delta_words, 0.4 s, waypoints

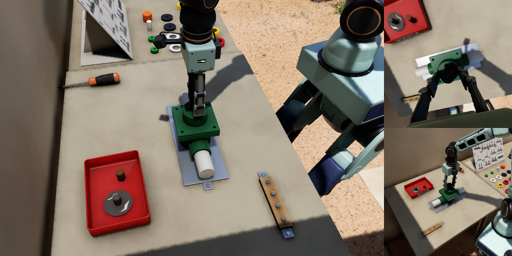R 13 563 609, -1 100 -1, -20 1 98, 55. Base. Camera 717, 0 74 67, 100 -1 0

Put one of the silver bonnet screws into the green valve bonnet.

R up 41 tipaway 0
